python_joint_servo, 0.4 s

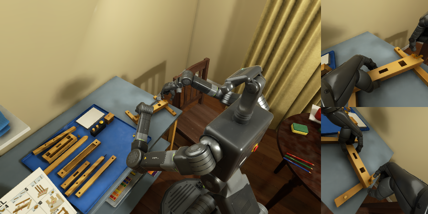R joints 43 32 -35 100 42 -77 11, 535 -168 86, 0 -1 -100, 90 44 0, 23, tips 15 21 125, 15 74 126, 6 43 74, -10 40 66, -21 40 59. L joints 50 20 -59 86 35 -56 59, 556 -11 39, -3 -43 -90, -100 8 -1, 30, tips 16 -24 124, 24 -69 125, 7 -69 125, -10 -43 56, -22 -41 51. Torso joints 299. Base. Camera -166 699 1137, 46 -53 -72, -70 -71 7
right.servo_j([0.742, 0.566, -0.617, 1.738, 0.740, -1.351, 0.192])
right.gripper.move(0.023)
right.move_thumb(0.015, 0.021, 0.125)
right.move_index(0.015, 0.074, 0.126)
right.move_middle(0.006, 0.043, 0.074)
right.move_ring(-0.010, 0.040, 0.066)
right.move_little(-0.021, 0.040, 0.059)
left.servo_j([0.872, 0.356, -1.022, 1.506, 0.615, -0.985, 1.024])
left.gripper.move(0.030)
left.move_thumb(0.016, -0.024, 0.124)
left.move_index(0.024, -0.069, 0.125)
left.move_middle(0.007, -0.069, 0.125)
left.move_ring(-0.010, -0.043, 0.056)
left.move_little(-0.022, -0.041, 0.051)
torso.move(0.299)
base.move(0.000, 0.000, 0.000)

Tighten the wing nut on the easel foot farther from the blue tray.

right.servo_j([0.836, 0.594, -0.629, 1.537, 1.202, -1.335, -0.492])
right.gripper.move(0.019)
right.move_thumb(0.015, 0.023, 0.124)
right.move_index(0.015, 0.069, 0.125)
right.move_middle(0.006, 0.043, 0.073)
right.move_ring(-0.010, 0.040, 0.067)
right.move_little(-0.022, 0.040, 0.058)
left.servo_j([0.865, 0.351, -1.029, 1.492, 0.609, -0.979, 1.023])
left.gripper.move(0.015)
left.move_thumb(0.018, -0.058, 0.112)
left.move_index(0.022, -0.052, 0.120)
left.move_middle(0.006, -0.053, 0.119)
left.move_little(-0.021, -0.041, 0.052)
